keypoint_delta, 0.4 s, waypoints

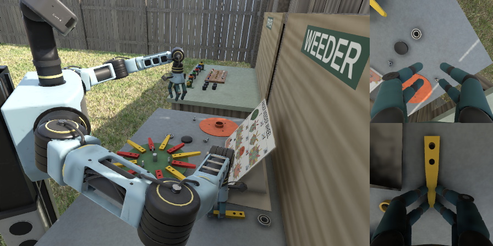R 119 602 521, 0 100 0, -5 0 -100, 12, tips 19 -13 131, 19 15 131, -19 12 131, -19 -11 131. L -30 422 1120, 0 100 0, -56 0 83, 31, tips 19 24 131, 19 -24 131, -19 -23 131, -19 23 131. Base. Camera 619, 1 46 89, 100 -3 0

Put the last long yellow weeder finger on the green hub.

R494500475499499489500499512t500512495i500482493m500484493r500516493 L500500500497500503502500496i500500500m500500500r500500500 B500500500
